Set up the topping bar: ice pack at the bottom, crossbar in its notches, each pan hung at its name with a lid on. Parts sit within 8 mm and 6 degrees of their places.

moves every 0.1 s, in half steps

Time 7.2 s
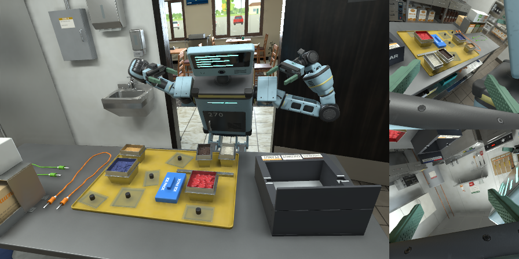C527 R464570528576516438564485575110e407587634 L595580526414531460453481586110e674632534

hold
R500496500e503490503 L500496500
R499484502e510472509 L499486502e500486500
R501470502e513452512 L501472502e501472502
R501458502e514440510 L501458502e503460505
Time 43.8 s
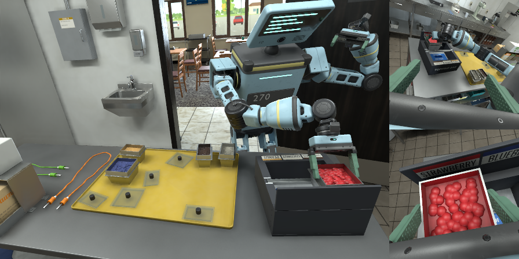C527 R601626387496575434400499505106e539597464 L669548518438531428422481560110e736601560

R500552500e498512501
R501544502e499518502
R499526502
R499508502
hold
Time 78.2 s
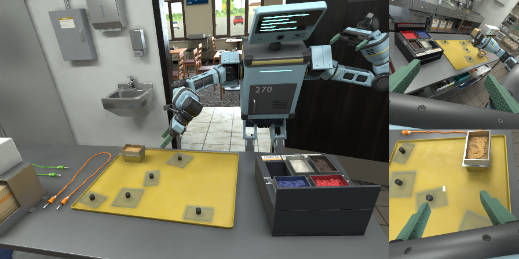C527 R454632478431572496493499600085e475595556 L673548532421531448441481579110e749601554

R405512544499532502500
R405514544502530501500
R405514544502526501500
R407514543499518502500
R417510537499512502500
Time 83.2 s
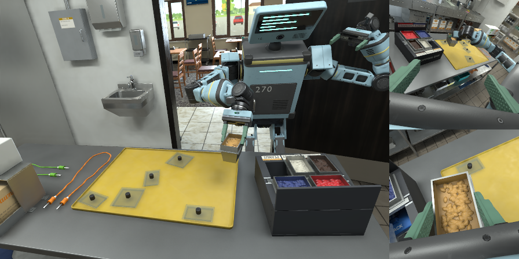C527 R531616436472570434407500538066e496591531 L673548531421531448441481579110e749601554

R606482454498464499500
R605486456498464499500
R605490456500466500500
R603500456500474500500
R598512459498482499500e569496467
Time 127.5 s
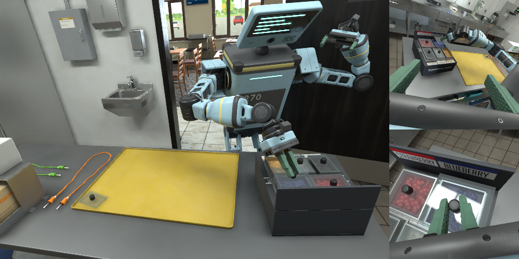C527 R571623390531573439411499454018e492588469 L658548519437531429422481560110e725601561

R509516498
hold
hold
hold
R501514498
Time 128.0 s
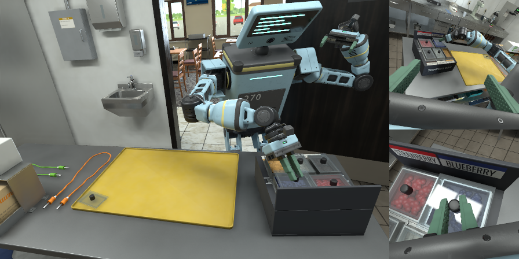C527 R572625390531573439411499454018e493589469 L657548519437531429422481560110e725601561

R499526498501500502500
R498528499
R500520500
R500512500
hold
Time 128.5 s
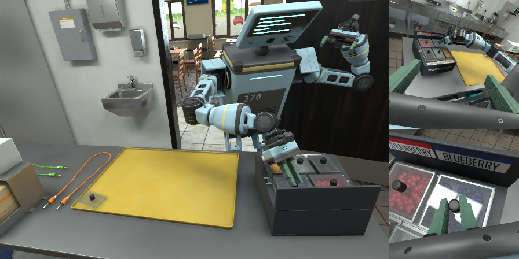C527 R572630389530574439411499454018e494592469 L657548519437531429422481560110e725601561

hold
R498504499502500501514
hold
hold
hold
R502494501
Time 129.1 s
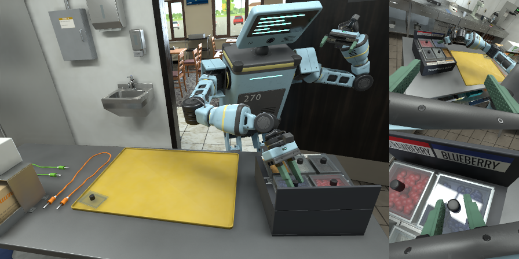C527 R572631389530574440411499454032e494592469 L657548519437531429422481560110e725601561

R500470500
R493444502
R464436509500502500500
R430446514500504500503
R404468517500508500500e423480531
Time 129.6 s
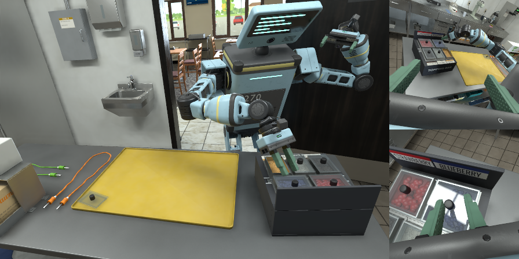C527 R567620391530574440411499455034e487587471 L658548519437531429423481560110e725601561

R393490520500512500503e419488540
R390506522500518500500
R390512522500522500503
R390520522502522501500
R389518519500524500500
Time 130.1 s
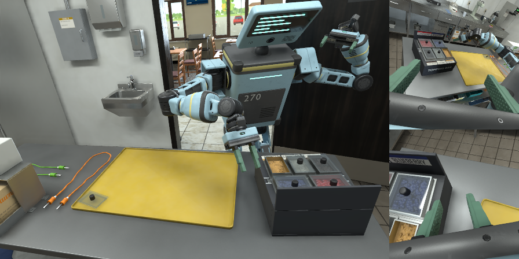C527 R535619397519574435404499471042e467586484 L657548519437531429423481560110e725601561

R389520519500524500500
R390522522500524500500
R390524522500524500500e450494555
R390522522500524500503
R390520522502524501500
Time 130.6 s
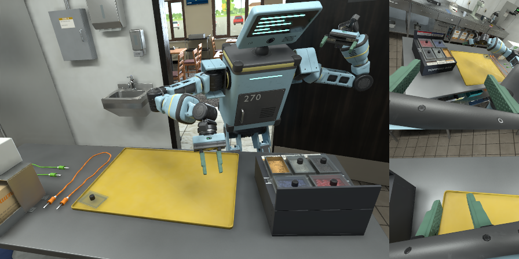C527 R507625403505574433400499492043e452586499 L657548519437531429422481560110e725601561

R390520522500524500500
R390524522500524500500
R390522522500524500500
R390520522500524500500
R390522524500524500500
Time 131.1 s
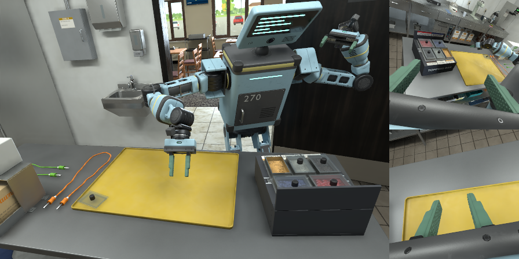C527 R474631410488574434401499517045e443586514 L657548519437531429422481560110e725601561

R390522524500524500500
R390522524500524500500
R390522524500524500500
R390520524500524500500
R390522524500524500500
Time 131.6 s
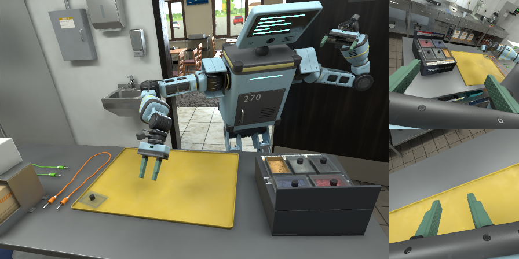C527 R444637417474574438408500538045e439584525 L657548519437531429422481560110e725601561

R390522524500524500500
R392522524500524500500
R392520524500524500500
R392520524500522500500
R392522524500520500500
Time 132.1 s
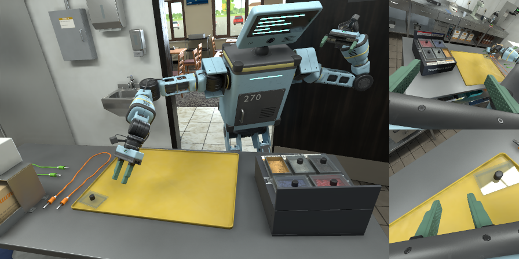C527 R413643424461574445418500558045e438583528 L657548519437531429422481560110e725601561

R392522524500516500500
R396522523500512500500
R416516518500508500500
R441512513
R467506507
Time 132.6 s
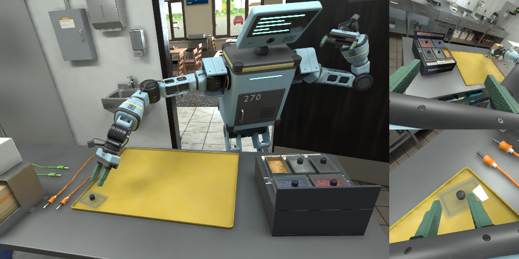C527 R389648429456574449424500566045e439585526 L657548519437531429422481560110e725601561

hold
hold
hold
R488516484499502502500
R474532472499502504500
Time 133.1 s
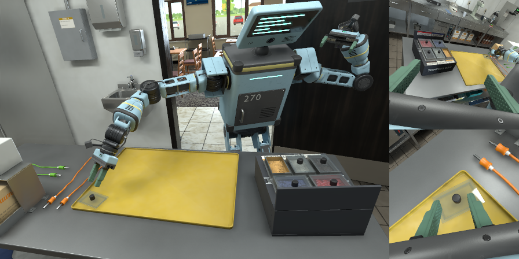C527 R386649428455574449425500566045e440586524 L657548520437531429422481560110e725601561

R476550473
R484554483
R494546492
R498532499
R500516500
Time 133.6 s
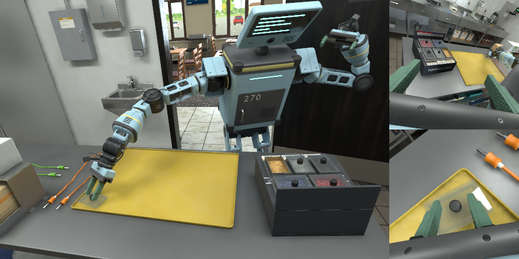C527 R383661424455573449425499566045e444594515 L657548519437531429422481560110e725601561

hold
hold
R500500500500500500469
hold
hold
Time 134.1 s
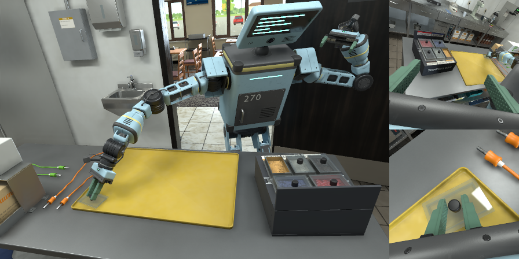C527 R383662424454573449425499566019e444594514 L657548519437531429422481560110e725601561

hold
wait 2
R500496500500500500493
R502474499
R508450500
R533434501500496500504
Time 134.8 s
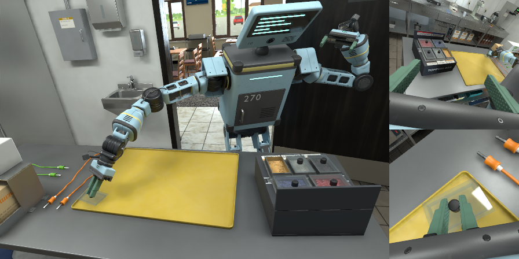C527 R383657424454573449425499566018e443591517 L657548519437531429422481560110e725601561

R563432499500492500500
R584442496500486500500
R597456494500478500500
R604468493500472500500
R607476494500466500500
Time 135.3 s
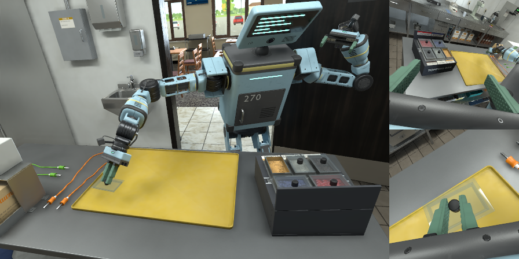C527 R406642423462573443416498554018e438583528 L657548519437531429422481560110e725601561

R607482494500464500500
R607484496501464498500
R607486496501462498500
R607486496500462500500
R607486496500464500500
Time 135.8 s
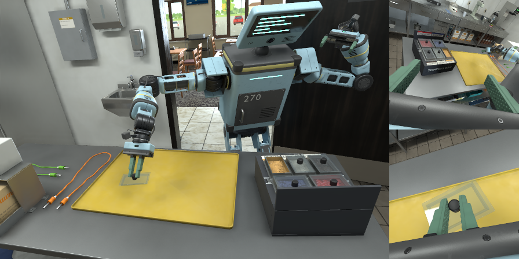C527 R435638422484573433402498522018e437580533 L657548519437531429422481560110e725601561

R605486496500464500500
R605486496500462500500
R607486496500462500500
R606488498500464500500
R606486498499464498500
